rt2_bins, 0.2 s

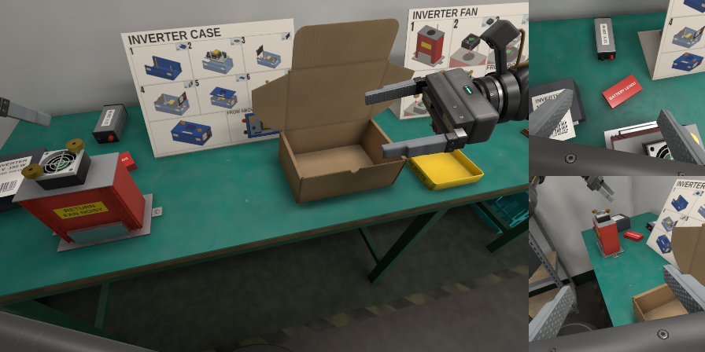R 471 -96 255, -12 94 -32, 99 15 6, 110. L 394 505 237, 61 7 -79, 6 -100 -5, 104. Base. Camera 126 14 490, 65 13 -75, 20 -98 0

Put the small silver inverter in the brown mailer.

0 128 128 128 128 128 128 0 147 154 111 127 125 134 23 128 128 128
